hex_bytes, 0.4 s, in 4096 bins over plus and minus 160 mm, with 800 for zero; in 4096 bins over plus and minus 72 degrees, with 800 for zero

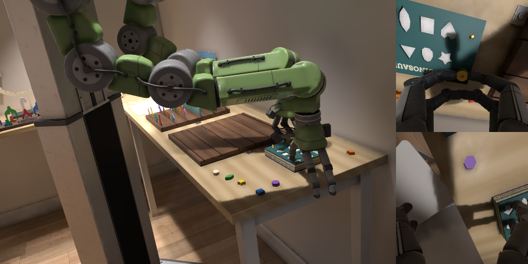R 218 454 817, 1 100 5, -5 -5 100, 126, tips 19 -94 133, 18 94 133, -18 94 133, -18 -94 134. L 233 449 1044, 7 100 5, -56 0 83, 14, tips 18 15 129, 18 -16 129, -18 -6 125, -18 6 125. Base. Camera 454, -5 34 94, 99 16 0

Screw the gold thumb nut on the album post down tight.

80080080080080080000080080080080080080080080080080080080084C7567FB86F801D54FFF8057FB8058007FB81E8007F582B800811836800800800
